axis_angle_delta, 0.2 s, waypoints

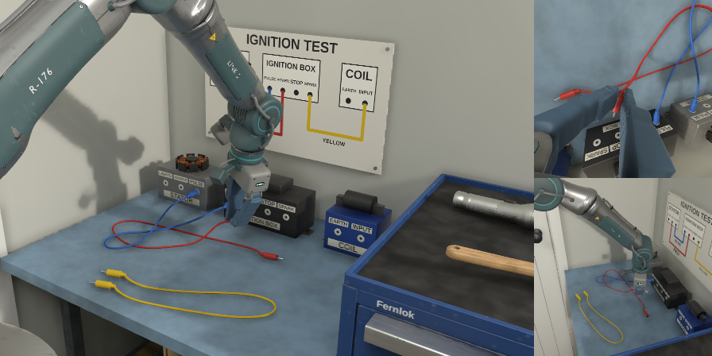R 681 120 866, 8 26 -96, 34 90 27, 9. Base. Camera -113 -529 1351, 76 54 -36, 59 -81 3

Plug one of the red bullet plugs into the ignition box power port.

position: 2.0 2.7 -0.5; rotation: 0.01 0.03 1.00 17.5; gripper: 0.7
base: 0.0 0.0 0.0
